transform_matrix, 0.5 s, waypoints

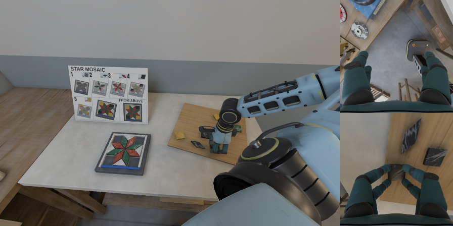R 238 -421 911, 0 0 -100, 71 -71 0, 23, tips 18 -19 130, 19 20 130, -19 20 130, -19 -20 130. L 353 440 1159, 0 0 -100, 0 -100 0, 112, tips 19 66 131, 19 -66 131, -19 -66 131, -19 66 131. Base. Head -40 44. Camera 115 -53 1441, 55 -46 -70, -64 -77 0
right matrix: 0.706 0.708 0.001 0.238 0.708 -0.706 -0.002 -0.421 -0.001 0.002 -1.000 0.911; gripper: 0.023; thumb: 0.018 -0.019 0.130; index: 0.019 0.020 0.130; middle: -0.019 0.020 0.130; ring: -0.019 -0.020 0.130
left matrix: 1.000 0.000 -0.002 0.353 0.000 -1.000 0.000 0.440 -0.002 0.000 -1.000 1.159; gripper: 0.112; thumb: 0.019 0.066 0.131; index: 0.019 -0.066 0.131; middle: -0.019 -0.066 0.131; ring: -0.019 0.066 0.131
base: 0.000 0.000 0.000
head: -0.693 0.769

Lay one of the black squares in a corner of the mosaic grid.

right matrix: 0.712 0.702 0.001 0.309 0.702 -0.712 -0.002 -0.336 -0.001 0.002 -1.000 0.941; gripper: 0.008; thumb: 0.018 -0.004 0.125; index: 0.019 -0.003 0.121; middle: -0.019 -0.004 0.121; ring: -0.019 0.003 0.121
left matrix: 1.000 0.000 -0.002 0.353 0.000 -1.000 -0.001 0.441 -0.002 0.001 -1.000 1.158
